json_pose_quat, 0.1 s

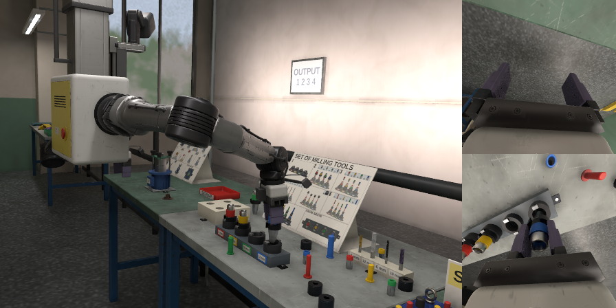R 366 -548 133, 9 -3 -100, -33 -94 0, 30. L 256 369 118, 0 0 -100, 0 -100 0, 94. Base. Camera -391 -1361 458, 59 80 -13, 81 -59 4
{"right": {"position": [0.366, -0.548, 0.133], "rotation": [0.010, 0.985, -0.166, 0.047], "gripper": 0.030}, "left": {"position": [0.256, 0.369, 0.118], "rotation": [0.000, -1.000, 0.000, 0.000], "gripper": 0.094}, "base": [0.000, 0.000, 0.000]}

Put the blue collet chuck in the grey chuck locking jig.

{"right": {"position": [0.366, -0.549, 0.117], "gripper": 0.021}}
